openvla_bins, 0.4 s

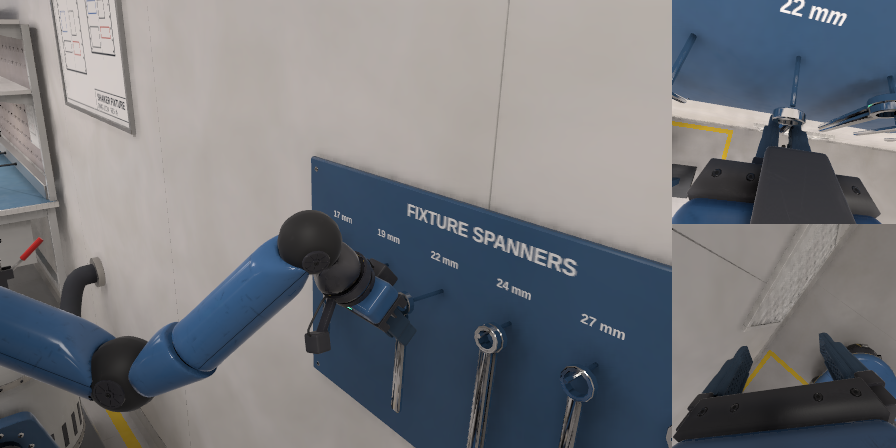R -3 586 854, 31 79 52, -9 57 -82, 94. L 88 148 810, 53 57 62, 60 27 -75, 17. Camera 1732, 0 -94 -33

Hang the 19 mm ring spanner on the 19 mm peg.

128 128 128 128 128 128 255 87 116 163 128 128 128 1
